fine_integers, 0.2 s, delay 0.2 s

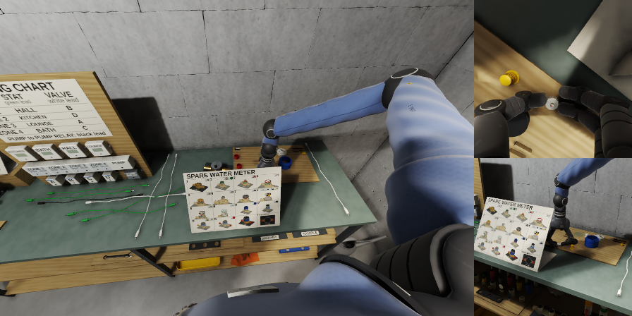R 668 -342 11, 0 0 -100, -36 93 0, 17, tips 0 -21 158, 15 18 160, -15 19 160. Base. Head -16 46. Camera 134 -30 825, 66 -19 -72, -28 -96 0
66847,-34160,1119,-5720,30850,-26,1733,0,-2124,15832,1517,1828,15972,-1517,1891,16006,0,0,0,-2790,8026

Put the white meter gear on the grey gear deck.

66887,-34140,1649,-5717,30849,-22,1465,0,-1996,15758,1517,1728,15972,-1517,1700,15917,-1,-2,-1,-2767,8032
